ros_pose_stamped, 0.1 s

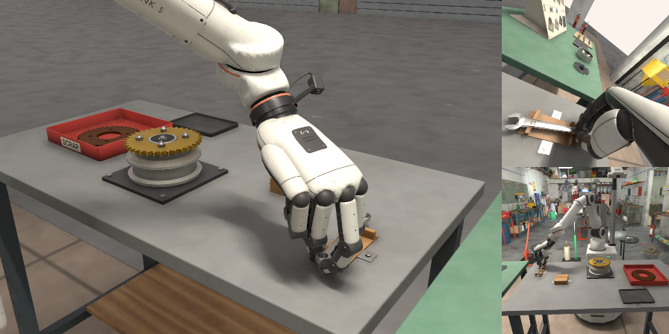R 508 -420 32, -1 -4 -100, -18 -98 4, 9, tips 21 50 176, 34 77 178, 8 83 178, -14 60 80, -31 59 72. Base. Camera 18 -751 409, 66 64 -39, 69 -73 -1
pose: {position: {x: 0.5081, y: -0.4201, z: 0.0319}, orientation: {x: 0.996, y: -0.090, z: -0.002, w: 0.018}}
gripper: {position: 0.0088}
thumb: {thumb_x: 0.0211, thumb_y: 0.0496, thumb_z: 0.1764}
index: {index_x: 0.0343, index_y: 0.0767, index_z: 0.1777}
middle: {middle_x: 0.0082, middle_y: 0.0828, middle_z: 0.1780}
ring: {ring_x: -0.0143, ring_y: 0.0601, ring_z: 0.0798}
little: {little_x: -0.0311, little_y: 0.0595, little_z: 0.0723}
base: {forward: 0.0000, left: 0.0000, turn_left: 0.000}

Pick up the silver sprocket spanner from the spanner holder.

pose: {position: {x: 0.5085, y: -0.4197, z: 0.0439}, orientation: {x: 0.996, y: -0.090, z: -0.001, w: 0.018}}
gripper: {position: 0.0000}
thumb: {thumb_x: 0.0242, thumb_y: 0.0755, thumb_z: 0.1675}
index: {index_x: 0.0307, index_y: 0.0641, index_z: 0.1729}
middle: {middle_x: 0.0077, middle_y: 0.0691, middle_z: 0.1722}
ring: {ring_x: -0.0148, ring_y: 0.0608, ring_z: 0.0796}
little: {little_x: -0.0304, little_y: 0.0588, little_z: 0.0728}
